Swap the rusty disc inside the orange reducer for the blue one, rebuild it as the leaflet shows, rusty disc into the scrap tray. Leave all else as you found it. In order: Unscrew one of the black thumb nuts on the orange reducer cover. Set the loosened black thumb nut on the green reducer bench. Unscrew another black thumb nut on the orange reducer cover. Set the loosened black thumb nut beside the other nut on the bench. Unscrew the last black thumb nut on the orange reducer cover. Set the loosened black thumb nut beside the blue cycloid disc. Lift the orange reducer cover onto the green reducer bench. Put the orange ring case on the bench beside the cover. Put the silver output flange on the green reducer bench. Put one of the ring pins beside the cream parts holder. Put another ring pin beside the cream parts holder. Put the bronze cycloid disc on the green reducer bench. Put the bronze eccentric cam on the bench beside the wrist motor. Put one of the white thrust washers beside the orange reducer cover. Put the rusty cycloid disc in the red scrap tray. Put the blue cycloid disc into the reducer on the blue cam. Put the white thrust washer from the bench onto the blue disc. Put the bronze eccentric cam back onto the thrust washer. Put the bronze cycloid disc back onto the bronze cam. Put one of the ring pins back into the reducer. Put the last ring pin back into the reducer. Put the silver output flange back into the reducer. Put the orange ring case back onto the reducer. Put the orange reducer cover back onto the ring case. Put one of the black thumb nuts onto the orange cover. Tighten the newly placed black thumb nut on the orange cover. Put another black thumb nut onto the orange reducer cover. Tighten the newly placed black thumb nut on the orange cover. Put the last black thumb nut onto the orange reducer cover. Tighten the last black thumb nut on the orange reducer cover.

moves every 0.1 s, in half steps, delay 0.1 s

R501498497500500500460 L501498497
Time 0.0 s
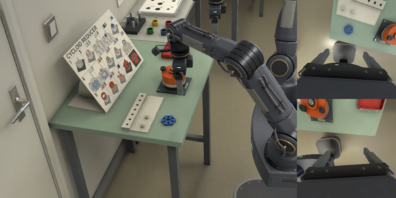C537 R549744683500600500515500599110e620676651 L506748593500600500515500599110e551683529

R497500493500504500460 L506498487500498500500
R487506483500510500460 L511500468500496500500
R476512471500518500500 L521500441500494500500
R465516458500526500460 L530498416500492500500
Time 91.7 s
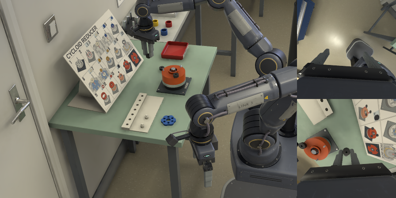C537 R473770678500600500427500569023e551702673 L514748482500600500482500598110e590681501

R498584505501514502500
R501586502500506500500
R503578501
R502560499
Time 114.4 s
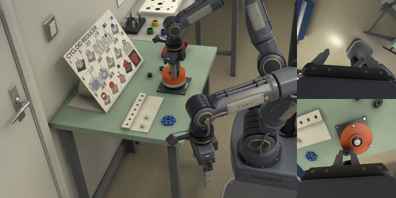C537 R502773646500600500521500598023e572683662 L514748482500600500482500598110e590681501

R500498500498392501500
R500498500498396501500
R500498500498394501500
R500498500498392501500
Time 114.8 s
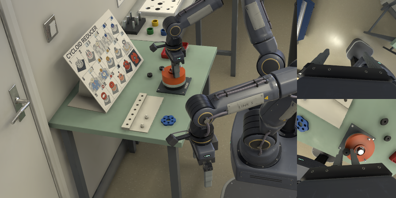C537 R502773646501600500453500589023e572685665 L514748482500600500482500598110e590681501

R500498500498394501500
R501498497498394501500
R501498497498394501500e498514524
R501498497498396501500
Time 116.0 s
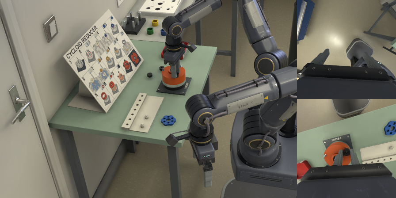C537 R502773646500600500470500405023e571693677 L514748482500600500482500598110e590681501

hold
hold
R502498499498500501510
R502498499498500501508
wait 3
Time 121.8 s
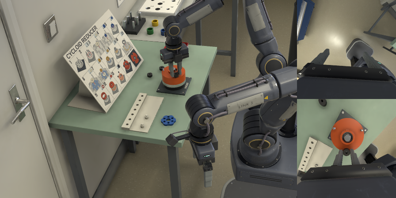C537 R502773646500600500579500562024e572681658 L514748482500600500482500598110e590681501

R502498499498392501500
R502498499499392503500
R502498499499394503500e500510523
R502498499498396501500
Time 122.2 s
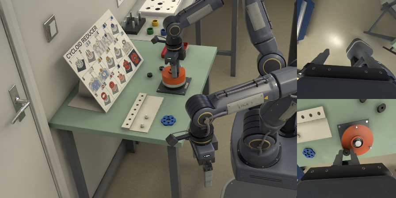C537 R502773646500600500512500599024e572683662 L514748482500600500482500598110e590681501

R502498499498394501500
R502498499498392501500
R502498499498396501500
R502498499498392501500
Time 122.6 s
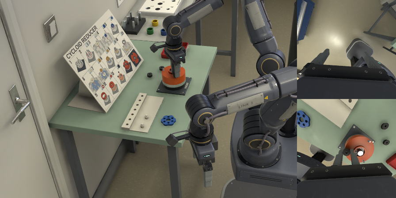C537 R502773646500600500445500583024e572685666 L514748482500600500482500598110e590681501

R502498499498394501500
R502498499500392500500
R502498499500394500500
R502498499500392500500
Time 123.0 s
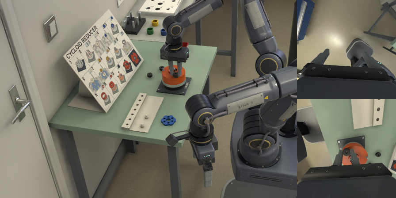C537 R502773646500600500402500520024e572687669 L514748482500600500482500598110e590681501

R502498499500392500500
R502498499498392501500e497518525
R502498499498394501500
R502498499500394500500
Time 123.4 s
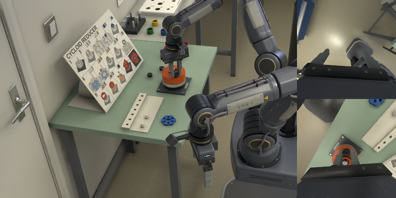C537 R502773646500600500418500443024e572690674 L514748482500600500482500598110e590681501

R502498499500394500500
R502498499498402501500
R502498499498438501500
hold
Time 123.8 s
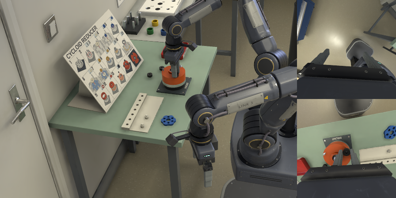C537 R502773646500600500470500405024e571693677 L514748482500600500482500598110e590681501

hold
hold
R502498499498500501510
R502498499500500500507
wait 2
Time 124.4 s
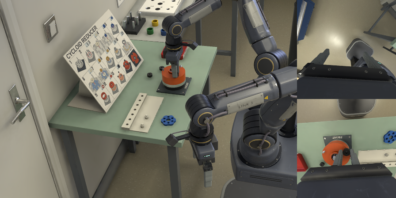C537 R502773646501600500471500404025e571693677 L514748482500600500482500598110e590681501

hold
hold
R500498500500524500500
R502498499500566500500
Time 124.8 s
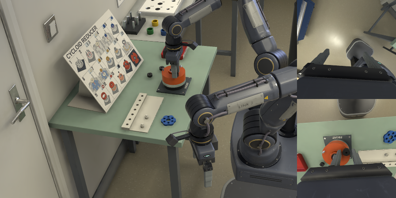C537 R502773646501600500470500405031e571692677 L514748482500600500482500598110e590681501

R502498499500596500500
R503500501500604500500
R503500501500604500500
R502498499500606500500e503490486
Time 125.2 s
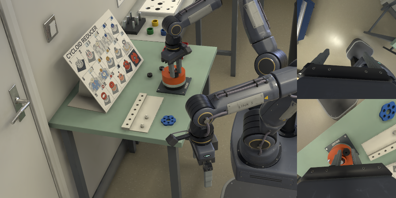C537 R502773646500600499416500446031e572689673 L514748482500600500482500598110e590681501

R502498499500608500500
R503500501500608500500
R502498499500606500500
R502498499500608500500
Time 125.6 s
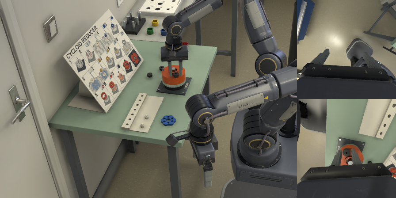C537 R502773646500600499403500523031e572687669 L514748482500600500482500598110e590681501

R501498502500604500500
R503498501499606498500
R503498501499606498500
R502500499500606500500
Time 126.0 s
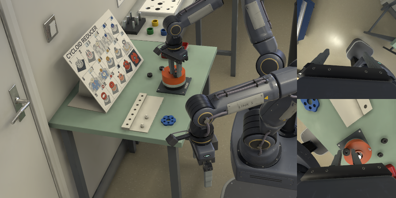C537 R502772646500600499448501586031e572684665 L514748482500600500482500598110e590681501

R502500499502606499500
R502498499500606500500
R501498502500608500500
R503498501499604498500
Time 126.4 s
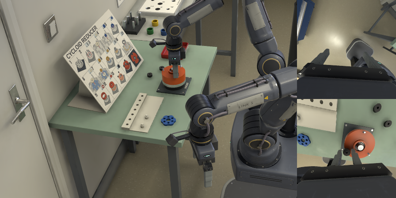C537 R502772646500600500525500597031e573682661 L514748482500600500482500598110e590681501

R502498499500604500500
R502500499500606500500
R503500501500606500500e498496490
R501500502500606500500
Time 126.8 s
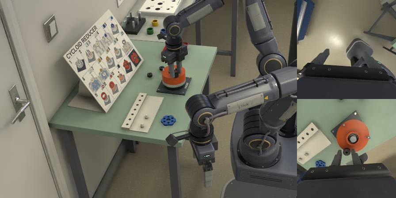C537 R502773646500600500586500550031e572681658 L514748482500600500482500598110e590681501

R502498499500606500500
R502498499500606500500
R502498499500606500500
R503500501500606500500
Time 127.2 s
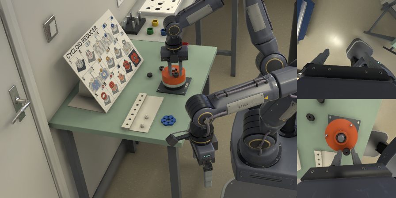C537 R502772646500600500593500464031e572680654 L514748482500600500482500598110e590681501

R503500501500606500500
R502498499500606500500
R500498500500580500500
R500498500500542500500
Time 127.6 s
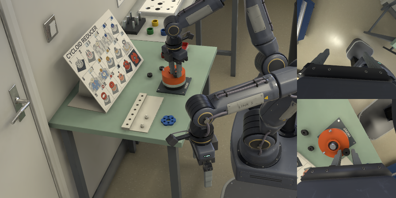C537 R502772646500600500551500414031e572679650 L514748482500600500482500598110e590681501

R503500501
hold
R503498501500500500481
hold
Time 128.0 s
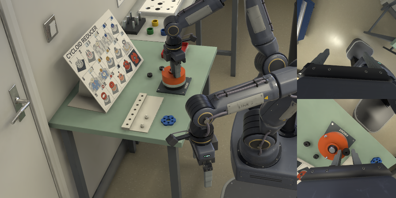C537 R502773646500600500542499409031e572679650 L514748482500600500482500598110e590681501

hold
hold
hold
hold
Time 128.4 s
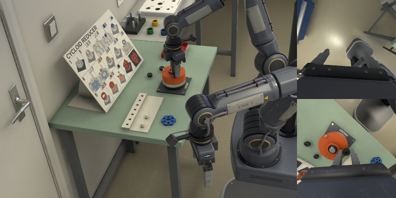C537 R502772646500600499542499409024e572679650 L514748482500600500482500598110e590681501

hold
hold
R502500499500456500500
R502500499500414500500
R502500499498398501500
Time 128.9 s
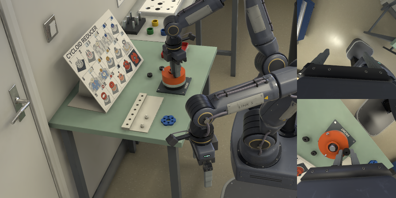C537 R502772646501600500574499433023e572679651 L514748482500600500482500598110e590681501

R502500499499398503500
R502500499499396503500
R502500499500396500500e500508523
R502500499500394500500
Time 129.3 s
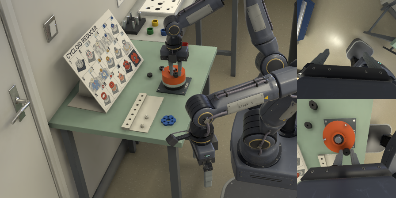C537 R502772646500600500600500505023e572680656 L514748482500600500482500598110e590681501

R502500499500394500500
R500500500500396500500
R500500500498394501500
R500498500498396501500
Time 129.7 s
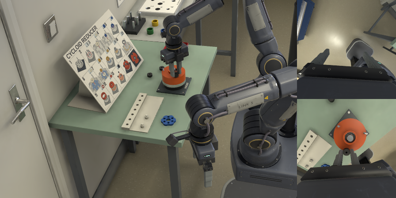C537 R502772646500600500574500567023e572682659 L514748482500600500482500598110e590681501

R500498500498396501500
R500498500499396503500
R500498500499394503500
R500498500499394503500
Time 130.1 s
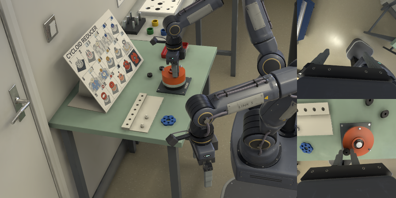C537 R502772646501600500496500600023e572683663 L514748482500600500482500598110e590681501

R500498500499398503500
R500498500498396501500
R500498500498398501500
R500498500498396501500e500512523
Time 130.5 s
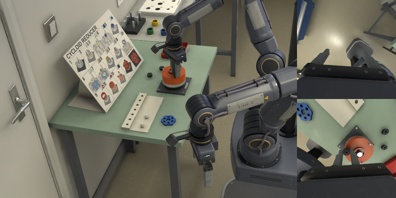C537 R502772646500600500434500575023e572685666 L514748482500600500482500598110e590681501

R501498497498396501500
R501498497498392501500
R501498497498390501500
R501496497498390501500
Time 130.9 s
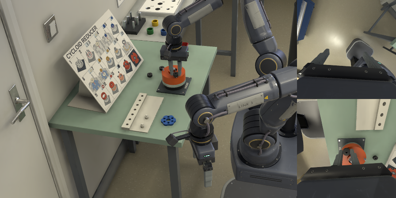C537 R502772647500600500400500495023e572687670 L514748482500600500482500598110e590681501

R502496499498388501500
R502496499498388501500
R502494499500390500500
R502496499501386502500e497520525
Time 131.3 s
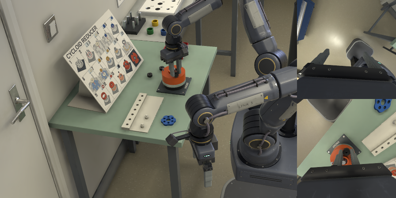C537 R502772646500600500428500430023e572690674 L514748482500600500482500598110e590681501

R502498499499394503500
R502500499498434501500
R502498499500476500500
hold
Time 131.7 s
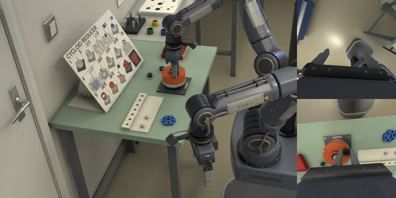C537 R502772646500600500472500404023e571693678 L514748482500600500482500598110e590681501

hold
R503492501
R503484501
R502480499
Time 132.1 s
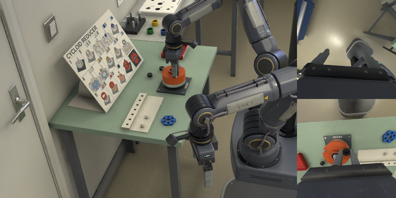C537 R502769646500600500471500404023e572692677 L514748482500600500482500598110e590681501

R502484499
hold
R502496499
hold
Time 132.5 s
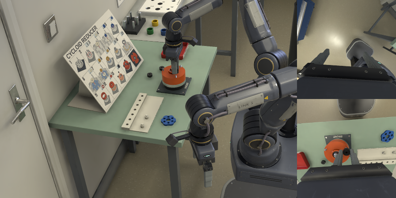C537 R502768646500600500471500404023e572692677 L514748482500600500482500598110e590681501

hold
R502486499500506500500
R502474495500514500500
R501478487500524500500
R502492482500532500500
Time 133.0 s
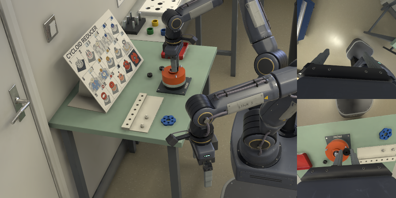C537 R502764645500600500462500408023e573690675 L514748482500600500482500598110e590681501

R503498480500538500500
R503500480500540500500
R503500480500540500500
R504498482500538500500
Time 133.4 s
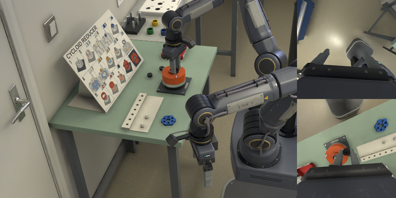C537 R502765641500600500437500423023e572689673 L514748482500600500482500598110e590681501

R503498480500538500500
R503500480500538500500
R503500480500538500500
R504498482500538500500
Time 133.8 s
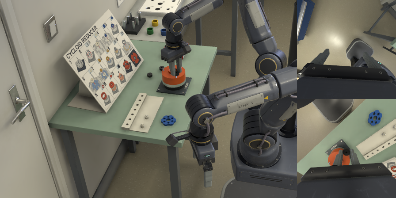C537 R503765636500600500417500444023e571688670 L514748482500600500482500598110e590681501

R501498480500540500500
R501498480500538500500
R501498480500538500500
R504498482500538500500
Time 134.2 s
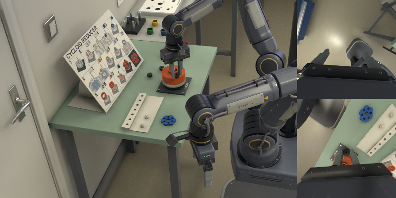C537 R503764631500600500404500474023e570686667 L514748482500600500482500598110e590681501

R504498482500538500500
R503498480500540500500
R503500480500540500500
R503500480500540500500
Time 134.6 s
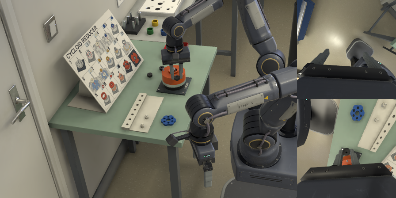C537 R503764627500600500400500504023e569685664 L514748482500600500482500598110e590681501

R504498482500538500500
R503498480498538501500
R503498480498538501500
R502500482500538500500
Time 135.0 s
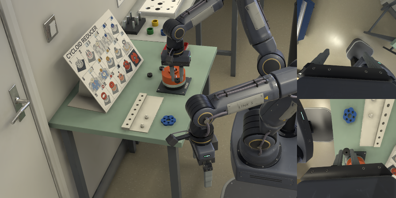C537 R503764623500600499404500529023e568684662 L514748482500600500482500598110e590681501

R501500480500538500500
R503498480500538500500
R503498480500540500500
R504504482500538500500
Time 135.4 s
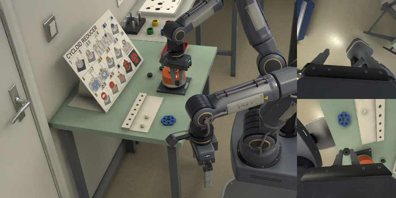C537 R503764619500600500417500555023e567684658 L514748482500600500482500598110e590681501

R503530484500534500500
R503560486500530500500e471512496
R503582490500518500500
R502586495498508501500
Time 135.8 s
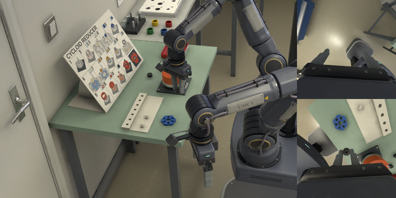C537 R503776616501600500430500571023e561686657 L514748482500600500482500598110e590681501

R502578499
R503568501
R503544501
R503526501
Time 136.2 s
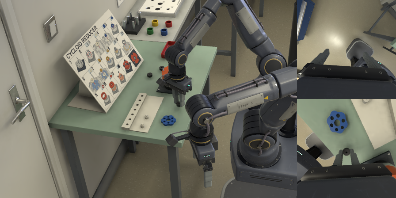C537 R503791615500600499431501572023e555689657 L514748482500600500482500598110e590681501

R503510501
hold
hold
R501498502500500500510
hold
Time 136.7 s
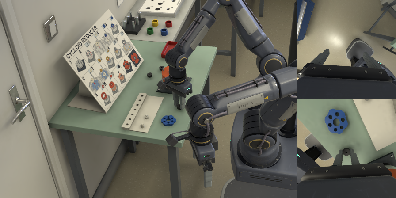C537 R503792616500600499431501572023e554690657 L514748482500600500482500598110e590681501

R502500499
hold
hold
hold
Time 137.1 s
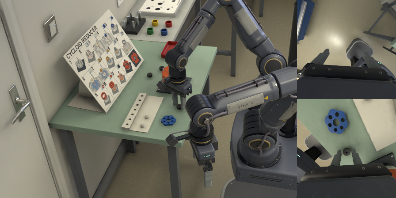C537 R503792615500600499431501572033e554690657 L514748482500600500482500598110e590681501

R503486501
R503466501
R501444502
R503424501
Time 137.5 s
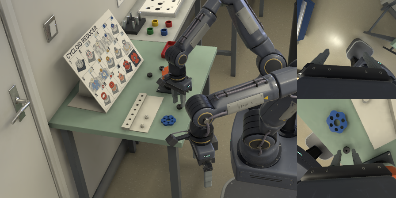C537 R503786615500600499431501572033e557688657 L514748482500600500482500598110e590681501

R500416513502500499523
R498420535
R495440562500502500500
R495464588
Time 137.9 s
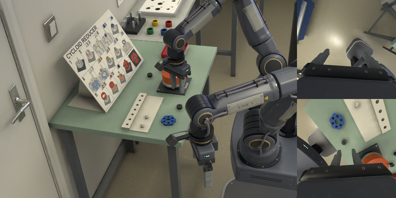C537 R503769623500600500431500573033e567684659 L514748482500600500482500598110e590681501

R494484603500502500500
R493496607500504500500
R494498603
R494500603
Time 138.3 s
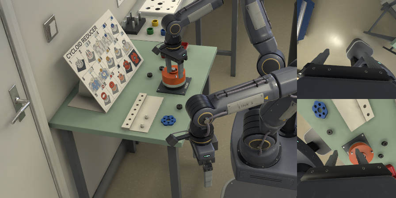C537 R501767648500600499433501574056e573684665 L514748482500600500482500598110e590681501

R496504581500502500500
R496510553
R499510526
R502506510
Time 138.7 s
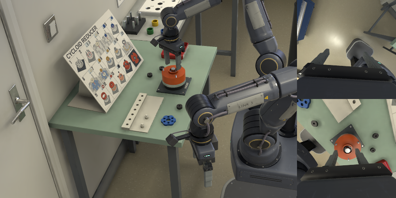C537 R500769658500600499433501575056e573685668 L514748482500600500482500598110e590681501

hold
hold
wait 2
R502512499
R502526499503500501500
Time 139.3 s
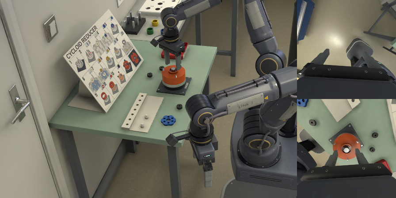C537 R500770658500600499433501575056e573686668 L514748482500600500482500598110e590681501

R500530500
R502524499
R502514499
hold
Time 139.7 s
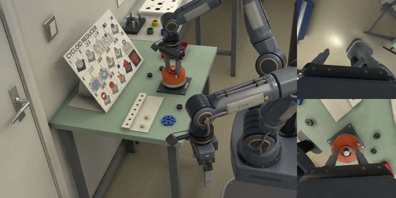C537 R500775658500600500433500575056e571687668 L514748482500600500482500598110e590681501

hold
R503498501500500500460
R503500501500500500460
R502500499500502500460
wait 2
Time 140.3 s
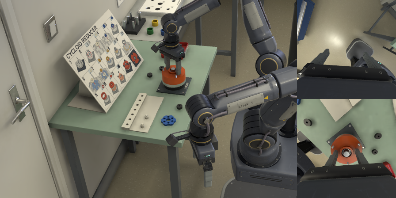C537 R500776658500600500434500575045e571687668 L514748482500600500482500598110e590681501

R503498501500498500460
R503496501500498500490
R503490501500500500490
R502484499500500500490
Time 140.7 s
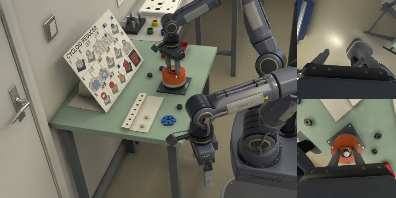C537 R500775658500600500434500575043e571686668 L514748482500600500482500598110e590681501

R502478499
R502472499
R502474499
R503480501
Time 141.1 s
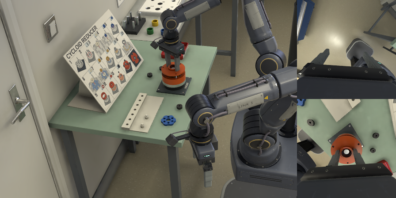C537 R500770658500600500433500575043e573685668 L514748482500600500482500598110e590681501

R501486502
hold
R502498499
hold
R503496501
